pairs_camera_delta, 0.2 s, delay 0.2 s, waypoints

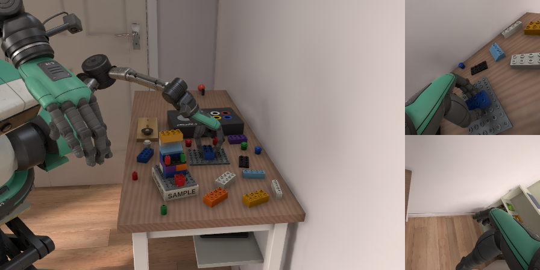R -201 12 547, -4 90 43, 85 25 -46, 96, tips 15 -12 123, 21 106 124, 4 106 125, -13 107 122, -28 104 102. L 19 46 1091, -2 90 43, -99 5 -16, 26, tips 14 -25 124, 24 -66 125, 7 -67 126, -10 -43 55, -22 -42 51. Base. Camera 537, 4 -90 -43

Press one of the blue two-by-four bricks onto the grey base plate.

R: position x=+0 y=+0 z=+0 | L: position x=-1 y=+13 z=+6 grip=-15 thumb thumb_x=+3 thumb_y=-25 thumb_z=-8 index index_x=-2 index_y=+12 index_z=-4 middle middle_x=-1 middle_y=+12 middle_z=-6 ring ring_x=+0 ring_y=+0 ring_z=+0 little little_x=+0 little_y=+0 little_z=+0 | base forward=+0 left=+0 turn_left=+0.0
